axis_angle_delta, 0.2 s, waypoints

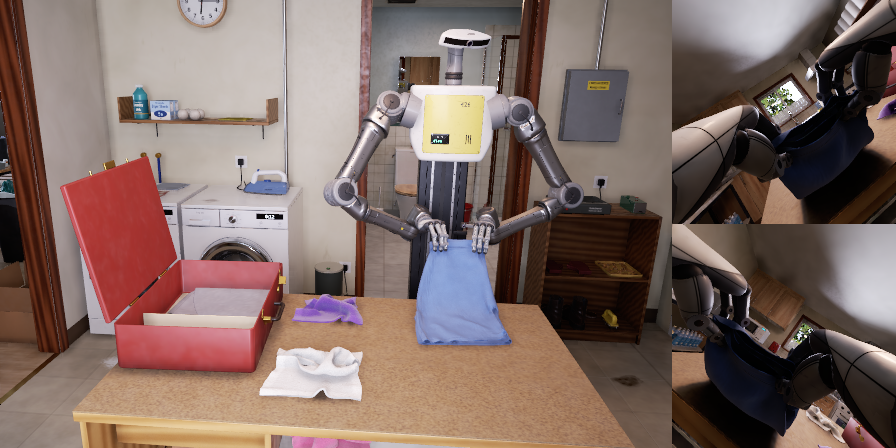R 371 -40 161, 70 17 -69, 67 17 72, 0, tips 19 49 130, 23 64 136, 7 62 135, -11 57 131. L 369 81 160, 70 -17 -70, -67 17 -72, 0, tips 19 -51 131, 25 -65 137, 7 -62 136, -11 -54 131. Base. Camera 2144 -264 729, -96 -8 -27, -9 100 1

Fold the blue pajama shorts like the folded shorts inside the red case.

right position: -2.4 0.0 -0.7; rotation: -0.12 0.99 0.00 2.1; thumb: 0.3 2.9 -1.6; index: -0.2 -2.7 -1.2; middle: -0.1 -1.2 -0.6; ring: 0.0 -0.1 0.0
left position: -2.3 0.0 -0.7; rotation: 0.10 1.00 0.00 2.3; thumb: 0.4 -3.1 -1.8; index: -0.5 3.0 -1.4; middle: -0.1 1.5 -0.7; ring: 0.0 0.0 0.0
base: 0.0 0.0 0.0
